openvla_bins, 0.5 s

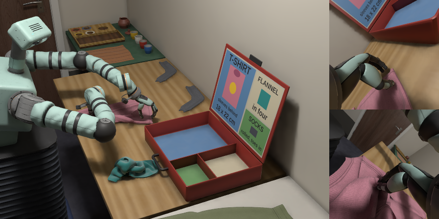R -350 13 2080, -4 76 65, -28 -63 72, 0, tips 13 31 105, 18 42 105, 3 39 105. L -80 32 2034, 2 86 51, -100 5 -4, 34, tips 13 -16 105, 18 -63 105, 3 -63 105. Base. Camera 1882, -2 -86 -51

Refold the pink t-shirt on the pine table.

128 128 128 128 128 128 0 128 128 128 128 128 128 128 128 128 128 145 138 128 128 128 108 128 128 128 128 128 128 128 128 128 128 128 128
